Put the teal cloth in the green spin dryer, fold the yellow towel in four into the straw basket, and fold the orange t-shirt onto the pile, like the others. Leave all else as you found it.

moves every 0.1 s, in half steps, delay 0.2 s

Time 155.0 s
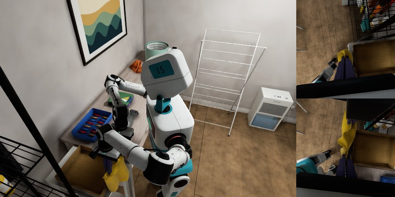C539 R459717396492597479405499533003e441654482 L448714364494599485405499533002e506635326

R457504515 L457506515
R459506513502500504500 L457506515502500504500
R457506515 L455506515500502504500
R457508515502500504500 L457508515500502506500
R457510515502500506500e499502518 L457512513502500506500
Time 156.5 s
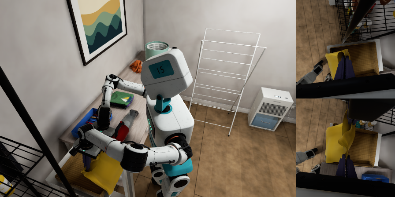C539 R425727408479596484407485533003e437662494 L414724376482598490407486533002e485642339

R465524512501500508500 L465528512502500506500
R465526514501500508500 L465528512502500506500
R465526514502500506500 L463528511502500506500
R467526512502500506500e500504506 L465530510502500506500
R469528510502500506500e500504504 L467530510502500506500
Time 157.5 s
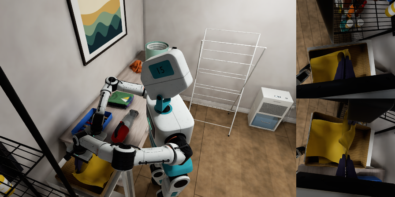C539 R407743414470594487409475532003e436669497 L396740382472596493409476532002e474654346

R467528512 L467530508500498506500
R465524514502500504500 L465526512500500506500
R463518513502500506500 L461522513502500506500
R461514513502500506500 L459518513502500506500
R461514513502500506500 L459516511502500506500
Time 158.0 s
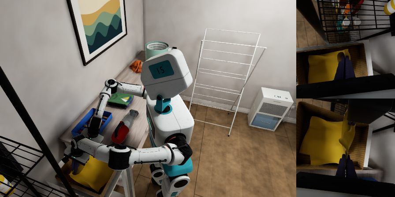C539 R398750417466593489410471531003e435673497 L387748386468595495410471532002e469661352

R463514513 L461514511
R469510512500500504500 L467512510500500504500
R477504508 L477508506500498504500
R488502505 L488504503
L496500500500500502500
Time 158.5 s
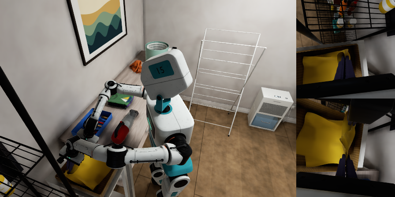C539 R389754420462592489411467531003e434676498 L378752389465594496411468531002e465668358

L498500500
hold
hold
R502498500 L500500498
R506498498 L506500496500500502500
R512498497502502498500 L512500495
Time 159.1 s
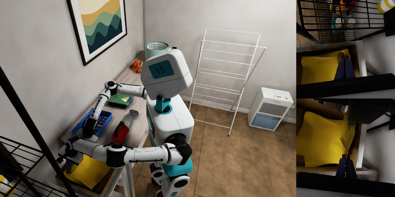C539 R388754421462592489411467531003e434676498 L377752389464593496411467531002e465668358

R523496494502502494500 L521498491502500504500
R533494492503502490500e501488488 L529498488
R537496489503502490500 L535498486504500504500e519482455
R537500489503502488500 L535502486504500504500
R535508488501500486500 L533510488504502504500
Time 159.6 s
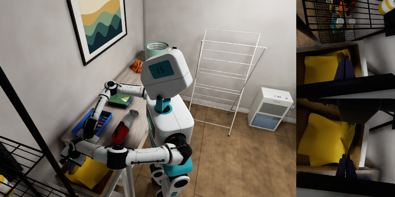C539 R393753419466594491410471532003e434674495 L382752387461592497412464531002e468663350

R533514490501500486500 L533516490504502502500
R533518490501500488500 L531522490506500500500e514506465
R533522486501502488500 L529522488506500502500e515518459
R533524486501502486500 L529524490504502502500e515516463
R531524488501500486500 L529524492504502502500
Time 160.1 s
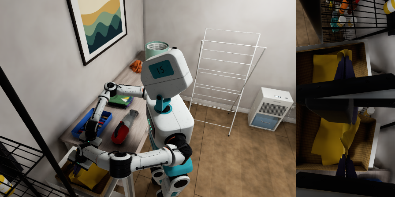C539 R402756416477597493407481532003e434677492 L391755384459591502413460530002e473663339

R527526492501500488500 L527528492504502500500e512520469
R525530492501500490500 L523532492506502500500e512532465
R523532492503500490500 L519534491506502498500e510530473
R521534491503500490500 L517534493506502498500
R521534493501502492500 L516534495504504498500
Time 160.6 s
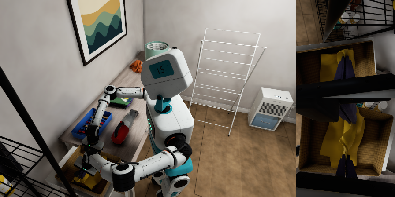C539 R411765413489599495406492533003e434682488 L398764381458590508414458530002e476669331

R518532495501502492500 L516532495504502498500
R512524495 L512524497504502498500
R508516497500500496500 L508514497
R508514499 L504508498
R508514501
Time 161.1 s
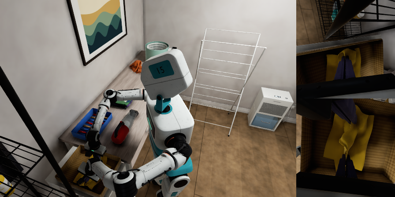C539 R414771411494600496406496534003e434686485 L402770381459591512415458530002e478673328

hold
hold
hold
R504516502
R504520502
R506522500
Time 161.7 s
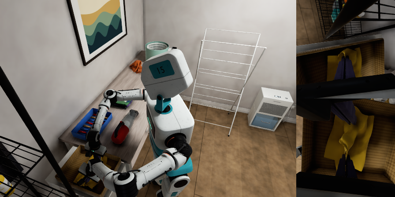C539 R414771411494600495406496534003e434686485 L402771380459591512415458530002e478673328

R508524501
R500502500500500500500 L498502500
hold
hold
L500502498
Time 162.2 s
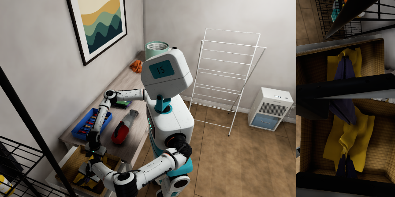C539 R414772411494600495406496534003e434687485 L402771381459591512415458530002e478673328

hold
hold
R500498500500500498528
R500496500502498496540
R500492500502498496540
R500488500500500498540
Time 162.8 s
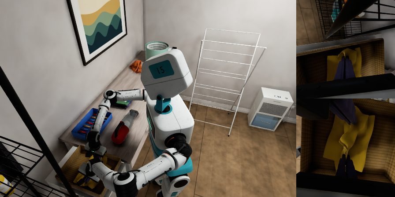C539 R414771411496600496406497533003e434687485 L402771380459591512414458530002e478673328

R500484500500500500540
R500482500500500500540
R500480498500500500540
R500482500500500500540
R500484500500500498540
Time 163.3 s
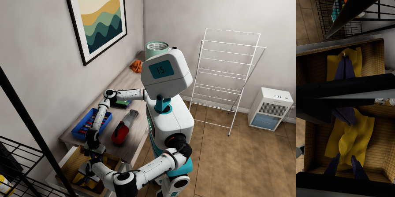C539 R414767411496600496406498533051e434685485 L402771380459591512414458530002e478673328

R498488500500500498527
R498492500500500500500
hold
hold
hold
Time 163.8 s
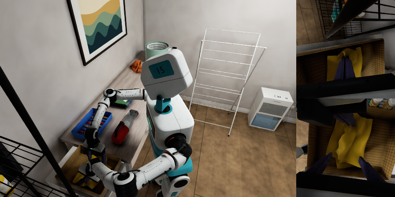C539 R414764411496600496406498533100e434683485 L402771380459591512414458530002e478673328

hold
R510500497500502500481
R523498494498504500460
R531498490498506500460
R533498490498506498460
R535498488498506498460
R535500488498506498460e501494492
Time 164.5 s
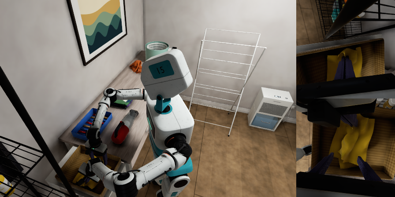C539 R419764409496600495407499536068e434683486 L402771380459591512414458530002e478673328

R533506488498502500460e501496490
R531514488500500500460e501504488
R525522492500500498465e501510490
R519528493
R510528497
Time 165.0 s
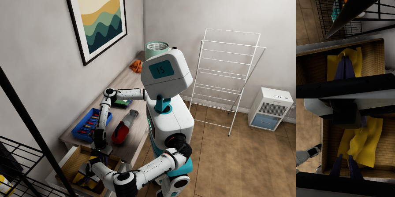C539 R428766406497600494408500539020e434683483 L402771380459591512414458530002e478673328

R504524498
R500516500
hold
hold
hold
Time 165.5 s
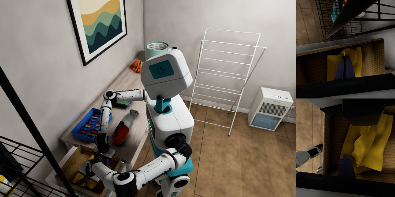C539 R430771406498600494408500539000e434686483 L402771380459591512414458530002e478673328

hold
R500502500
hold
R500504500
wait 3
R500502500
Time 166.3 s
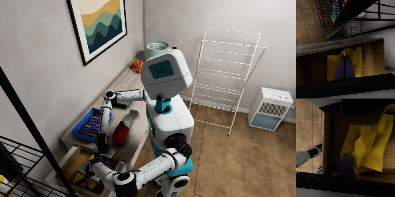C539 R430772406498600494408500539000e434686483 L402771380459591512414458530002e478673328

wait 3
R498502500
R498508500
R500510500
R500510500
R500508500
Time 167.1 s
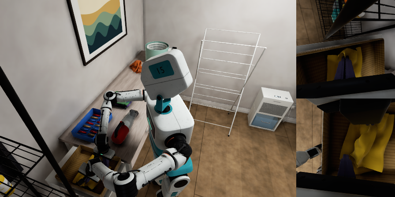C539 R430773406498600494408500539000e434687482 L402771380459591512414458530002e478673328

R500506500
R500504500
R500504500
R500504500
R500504500
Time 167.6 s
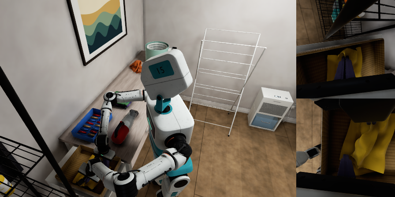C539 R430775406498600494408500539000e434688482 L402771380459591512414458530002e478673328

hold
R500502500
R500502500
R500502500
R500502500
R500504500
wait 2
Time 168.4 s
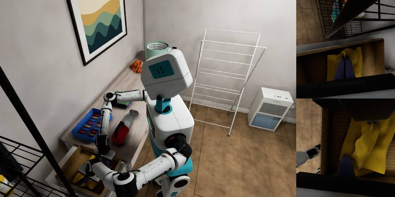C539 R430776406497600494408500539000e434689482 L402771380459591512414458530002e478673328

hold
R498504504500498500500
R495504508
R493504512500496500500
R491504513500496500500
R491504515500496500500
R491504513502494500500
R491506513502494500500
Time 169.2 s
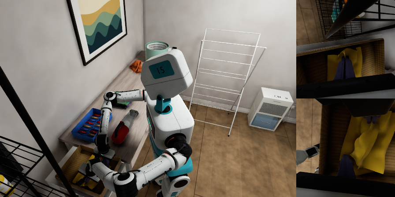C539 R429776408498600493407500536000e434689485 L402771380459591512414458530002e478673328

R489506515500496500500
R489506517500496500500
R491506515502496500500
R491506515502496500500
R489506517502494500500
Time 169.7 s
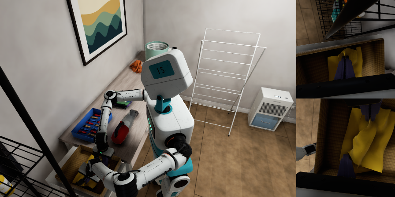C539 R427776410498600493405500531000e434689487 L402771380459591512414458530002e478673328

R489506517500494500500
R491506515500496500500
R491506515502496500500
R491506517502496500500
R491506517502496500500
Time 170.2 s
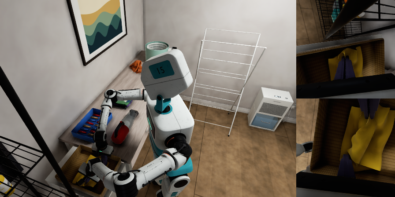C539 R425776413498600493404500527000e433689491 L402771380459591512414458530002e478673328

R491506515502496500500
R491508513502496500500
hold
hold
hold
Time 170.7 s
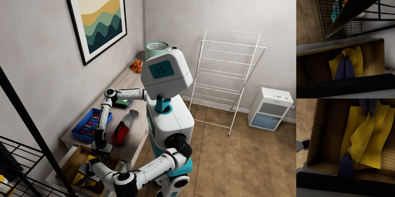C539 R423776416498600493403500523000e433689493 L402771380459591512414458530002e478673328

R497496508
R497484508
R498466502
R498452498500500500514
R496452498500502500506
R494460500500506500510
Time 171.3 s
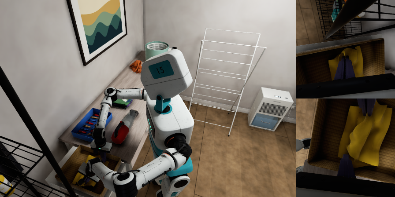C539 R423771417498600494403500523000e433686494 L402771380459591512414458530002e478673328

R488472497500510500500
R482480495500514498504
R478486494502518498500
R476486494502518500508e501484486
R478486494502518500500
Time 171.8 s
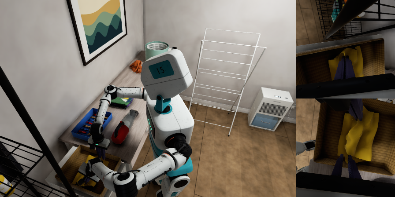C539 R419762416498600494406500533018e433682493 L402771380459591512414458530002e478673328

R478486496502518500507
R478486494500518500500
R478486494500516500508
R478486496502516498500
R478486494502518498508
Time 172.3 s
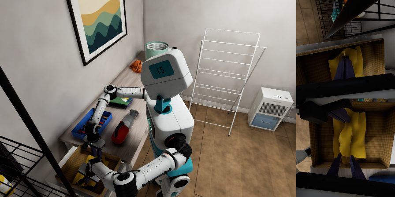C539 R413758415498600496413500549041e434680490 L402771380459591512414458530002e478673328

R476486494500518500500
R478486494500518500508
R478486494502518500500
R478488494502516500503
R482490497500514500500
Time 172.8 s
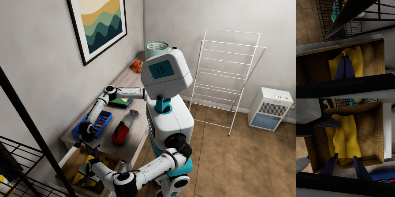C539 R408754414498600497421500561057e434679485 L402771380459591512414458530002e478673328

R488492497500510500500
R494496498
hold
hold
hold
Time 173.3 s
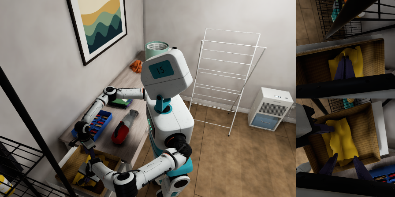C539 R405752413498600498427500568060e434678483 L402771380459591512414458530002e478673328

R500500504500506500500 L500500500500500498500
R499500508500510500504 L500500502498500496500
R501500512500514500500 L498500504496500494500
R501500514502518500500 L498500504497500492500
R501498514502518498500 L498498502497500492500
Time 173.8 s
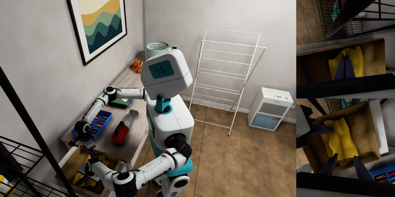C539 R405752414498600498432500573064e434678485 L402771381462592511413461530002e477673329

R501498514500518498500 L500498502497500492500
R503498514500518500500 L500498502495500492500
R503500514500518500500e499490510 L498500504495500492500
R503500514502520498500 L498498504497500492500
R503498514502520498500 L500498504497500492500
